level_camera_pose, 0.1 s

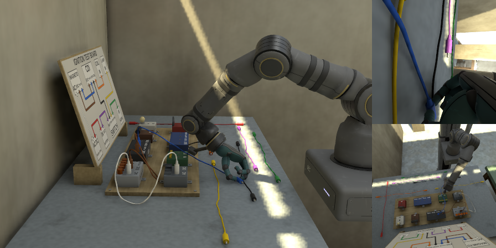R 159 467 1128, 20 77 -60, 91 7 40, 3, tips 15 26 90, 15 48 92, 5 37 61. Base. Camera 470, 0 26 97, 100 -1 0
R540617532520577440591507540003t500500500i500500500m500500500 B500500500

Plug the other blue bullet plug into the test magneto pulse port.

R540617532520577440591507540000t502515492i503485490m500500497
